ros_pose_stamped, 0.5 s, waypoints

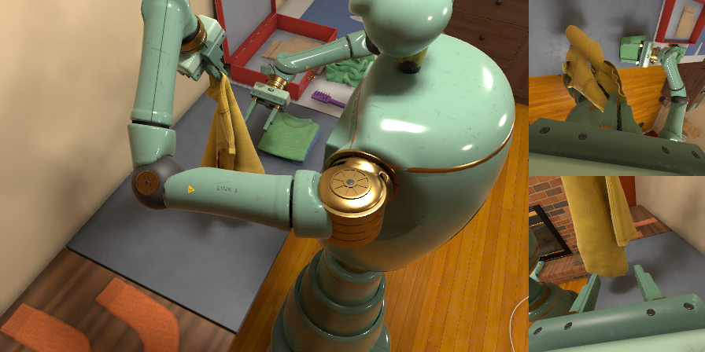R 397 -155 1032, 2 93 -37, 100 -2 0, 56. L 391 26 1330, -16 -44 -88, -14 -88 46, 3. Base. Camera 0 624 1862, 27 -57 -78, -90 -44 1
right_pose: {position: {x: 0.3968, y: -0.1547, z: 1.0321}, orientation: {x: -0.591, y: -0.579, z: -0.403, w: 0.391}}
right_gripper: {position: 0.0562}
left_pose: {position: {x: 0.3912, y: 0.0256, z: 1.3300}, orientation: {x: 0.967, y: -0.085, z: -0.062, w: 0.234}}
left_gripper: {position: 0.0032}
base: {forward: 0.0000, left: 0.0000, turn_left: 0.000}

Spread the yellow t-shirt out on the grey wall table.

left_pose: {position: {x: 0.3912, y: 0.0256, z: 1.3301}, orientation: {x: 0.967, y: -0.085, z: -0.062, w: 0.234}}
left_gripper: {position: 0.0060}
base: {forward: 0.0002, left: 0.0000, turn_left: 0.000}
